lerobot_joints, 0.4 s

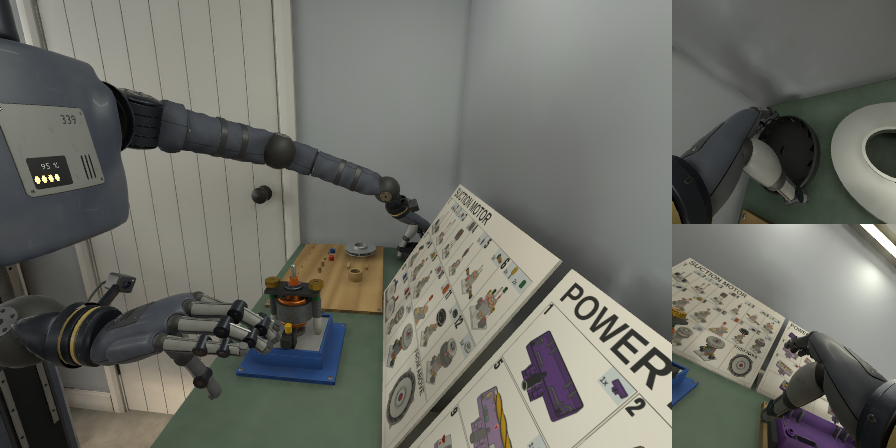R joints -30 12 -23 138 -50 -29 52, 414 -124 126, 76 11 -64, 65 -3 76, 96, tips 15 -12 123, 21 106 124, 4 106 125, -13 107 122, -28 104 102. L joints 72 47 -93 43 69 -38 41, 686 531 14, 1 0 -100, -87 -50 0, 96, tips 16 17 120, 21 -112 120, 4 -112 122, -13 -110 120, -28 -104 102. Torso joints 751. Base. Camera 561 -421 372, -12 95 -28, 99 12 -1
{"right_j1.pos": -29.7, "right_j2.pos": 12.2, "right_j3.pos": -22.8, "right_j4.pos": 138.2, "right_j5.pos": -50.5, "right_j6.pos": -28.7, "right_j7.pos": 52.1, "right_grip.pos": 100, "right_thumb_x.pos": 15.0, "right_thumb_y.pos": -12.1, "right_thumb_z.pos": 123.1, "right_index_x.pos": 21.1, "right_index_y.pos": 105.7, "right_index_z.pos": 124.2, "right_middle_x.pos": 4.0, "right_middle_y.pos": 106.4, "right_middle_z.pos": 125.3, "right_ring_x.pos": -12.5, "right_ring_y.pos": 106.7, "right_ring_z.pos": 121.6, "right_little_x.pos": -28.2, "right_little_y.pos": 104.4, "right_little_z.pos": 102.2, "left_j1.pos": 71.7, "left_j2.pos": 46.6, "left_j3.pos": -93.3, "left_j4.pos": 42.6, "left_j5.pos": 68.9, "left_j6.pos": -37.5, "left_j7.pos": 41.2, "left_grip.pos": 100, "left_thumb_x.pos": 16.0, "left_thumb_y.pos": 17.3, "left_thumb_z.pos": 119.7, "left_index_x.pos": 21.5, "left_index_y.pos": -112.3, "left_index_z.pos": 119.9, "left_middle_x.pos": 4.0, "left_middle_y.pos": -112.5, "left_middle_z.pos": 122.3, "left_ring_x.pos": -12.9, "left_ring_y.pos": -109.5, "left_ring_z.pos": 120.1, "left_little_x.pos": -28.4, "left_little_y.pos": -104.1, "left_little_z.pos": 102.4, "t1.pos": 750.9, "forward.pos": 0.0, "left.pos": 0.0, "turn_left.pos": 0.0}

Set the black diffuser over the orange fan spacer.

{"right_j1.pos": -29.7, "right_j2.pos": 12.4, "right_j3.pos": -22.8, "right_j4.pos": 138.5, "right_j5.pos": -50.4, "right_j6.pos": -28.9, "right_j7.pos": 52.0, "right_grip.pos": 100, "right_thumb_x.pos": 14.9, "right_thumb_y.pos": -12.0, "right_thumb_z.pos": 123.1, "right_index_x.pos": 21.1, "right_index_y.pos": 105.6, "right_index_z.pos": 124.3, "right_middle_x.pos": 3.9, "right_middle_y.pos": 106.3, "right_middle_z.pos": 125.3, "right_ring_x.pos": -12.6, "right_ring_y.pos": 106.7, "right_ring_z.pos": 121.6, "right_little_x.pos": -28.2, "right_little_y.pos": 104.3, "right_little_z.pos": 102.2, "left_j1.pos": 76.1, "left_j2.pos": 51.6, "left_j3.pos": -96.9, "left_j4.pos": 53.5, "left_j5.pos": 66.8, "left_j6.pos": -40.1, "left_j7.pos": 45.4, "left_grip.pos": 100, "left_thumb_x.pos": 12.8, "left_thumb_y.pos": 7.9, "left_thumb_z.pos": 121.7, "left_index_x.pos": 20.8, "left_index_y.pos": -102.8, "left_index_z.pos": 123.4, "left_middle_x.pos": 4.2, "left_middle_y.pos": -104.0, "left_middle_z.pos": 124.4, "left_ring_x.pos": -12.2, "left_ring_y.pos": -106.6, "left_ring_z.pos": 121.3, "left_little_x.pos": -28.4, "left_little_y.pos": -103.9, "left_little_z.pos": 102.8, "t1.pos": 749.7, "forward.pos": -0.1, "left.pos": 0.0, "turn_left.pos": 0.0}
